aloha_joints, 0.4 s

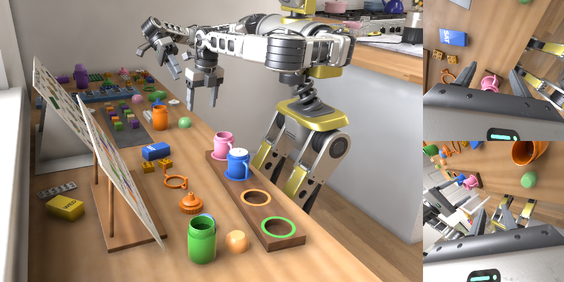R joints 63 59 -52 99 122 -90 38, 401 -188 205, -22 69 -69, -5 -72 -70, 34. L joints 97 29 -93 109 95 -80 -2, 399 41 158, 5 -14 -99, -99 -16 -3, 72. Torso joints 386. Base. Camera 821 1077 543, -37 -83 -42, -92 40 1
[1.693, 0.511, -1.627, 1.904, 1.651, -1.391, -0.026, 0.65, 1.098, 1.028, -0.908, 1.725, 2.133, -1.569, 0.658, 0.31, 0.386, 0.000, 0.000, 0.000]

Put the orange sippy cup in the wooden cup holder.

[1.649, 0.249, -1.626, 1.677, 1.566, -1.259, 0.186, 0.65, 1.234, 1.102, -0.972, 1.831, 1.827, -1.758, 0.717, 0.31, 0.386, 0.000, 0.000, 0.000]
